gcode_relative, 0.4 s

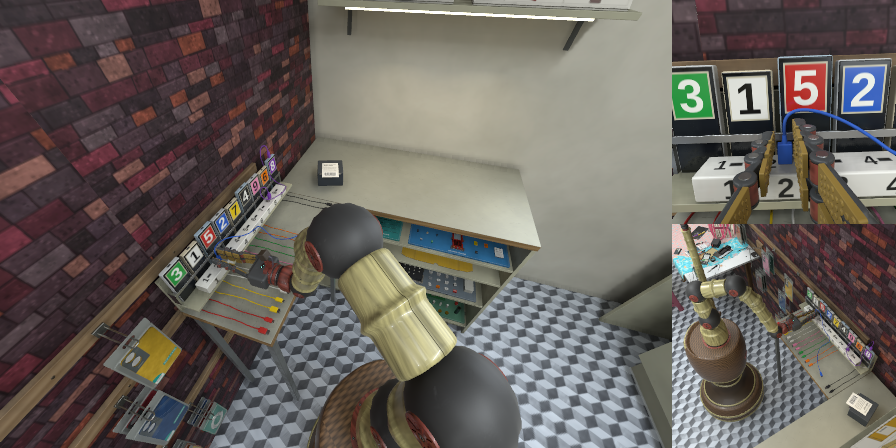R 647 166 113, 79 61 1, 61 -79 1, 20. Base. Camera 44 146 765, 58 -39 -72, -56 -83 0

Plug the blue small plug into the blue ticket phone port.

G91 G1 X-3.8 Y-3.9 Z0.5 A0.2 B-0.3 C-0.1 S21.9
